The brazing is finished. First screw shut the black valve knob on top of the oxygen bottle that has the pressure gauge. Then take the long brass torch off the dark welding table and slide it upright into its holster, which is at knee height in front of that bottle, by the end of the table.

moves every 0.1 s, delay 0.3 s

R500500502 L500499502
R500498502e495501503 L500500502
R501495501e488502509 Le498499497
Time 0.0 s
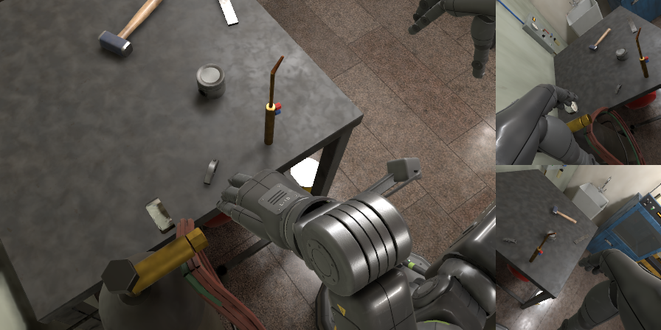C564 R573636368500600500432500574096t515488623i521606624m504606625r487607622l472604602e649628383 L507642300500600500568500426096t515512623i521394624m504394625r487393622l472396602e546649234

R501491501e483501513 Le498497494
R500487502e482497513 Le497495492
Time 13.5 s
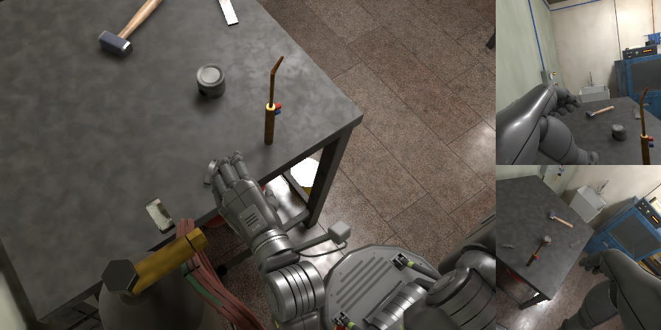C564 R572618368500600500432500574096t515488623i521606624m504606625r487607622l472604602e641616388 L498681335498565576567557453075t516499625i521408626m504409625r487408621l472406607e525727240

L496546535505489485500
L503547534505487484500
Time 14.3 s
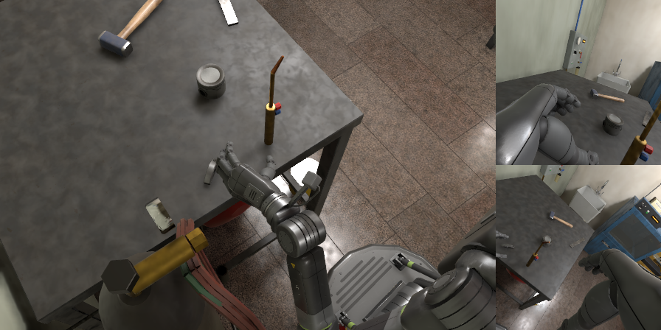C564 R572618368500600500432500574096t515488623i521606624m504606625r487607622l472604602e641616388 L498717363497550587595527488075t516499625i521408626m504409625r487408621l472406607e543756266

L522515518503490495500e514503511
L509508512e501500505
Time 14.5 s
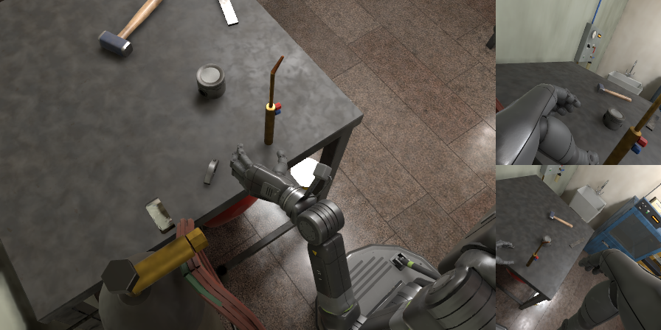C564 R572618368500600500432500574096t515488623i521606624m504606625r487607622l472604602e641616388 L505725369490546588598518502075t516499625i521408626m504409625r487407621l472406607e557764276

Le498499502
hold
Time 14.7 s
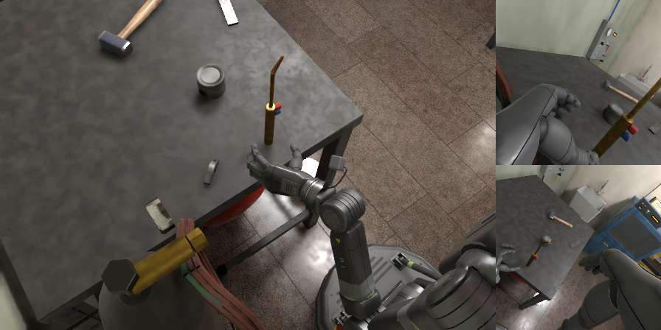C564 R573618368500600500432500574096t515488623i521606624m504606625r487607622l472604602e641616388 L512730374483543589599510514075t516499625i521408626m504409625r487408621l472406607e566767280

L500499500500500500500
hold
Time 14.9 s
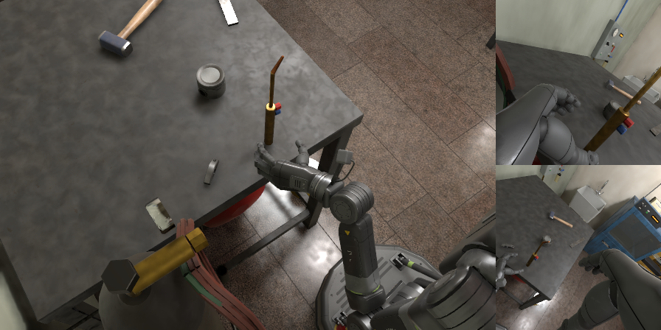C564 R573618368500600500432500574096t515488623i521606624m504606625r487607622l472604602e641616388 L514732376480542588598508518075t516499625i521408626m504409625r487408621l472406607e567767282

hold
hold
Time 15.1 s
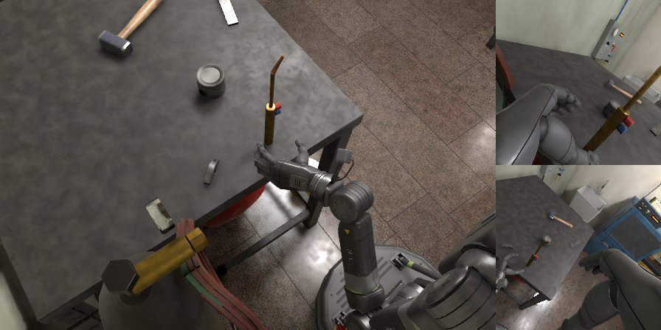C564 R572618368500600500432500574096t515488623i521606624m504606625r487607622l472604602e641616388 L514733377480542588598508518075t516499625i521408626m504409625r487408621l472406607e567767282

hold
L499500500
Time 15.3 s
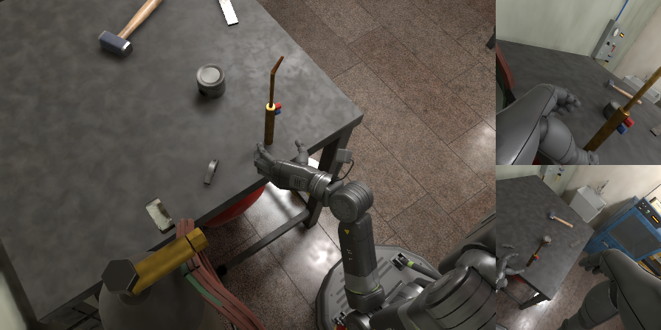C564 R572618368500600500432500574096t515488623i521606624m504606625r487607622l472604602e641616388 L514733377480542588598508518075t516499625i521408626m504409625r487408621l472406607e567767282

L499501500
hold
